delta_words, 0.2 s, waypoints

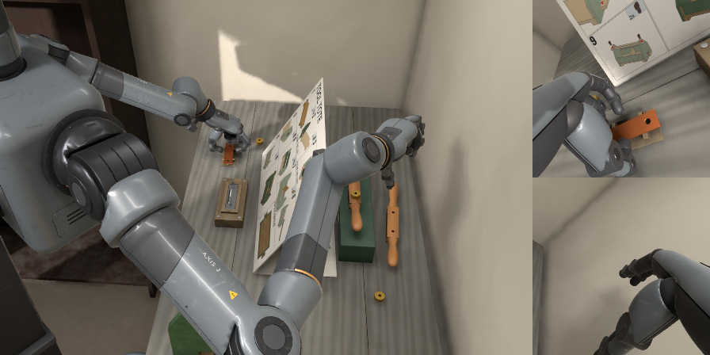R 266 724 825, 45 85 27, 45 -48 76, 96, tips 17 -13 122, 29 106 123, 6 107 125, -13 40 67. L -100 1044 1209, -1 100 -1, -99 -1 -17, 19, tips 17 -22 108, 26 -71 109, 6 -44 75, -13 -40 67. Base. Camera 1063, 0 69 73, 100 0 0

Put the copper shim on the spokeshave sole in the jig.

R right 0t500500500m500500500r500500500 L down 9 tipaway 0 open 1t500501499i500500500m500500500r500500500 B500500500
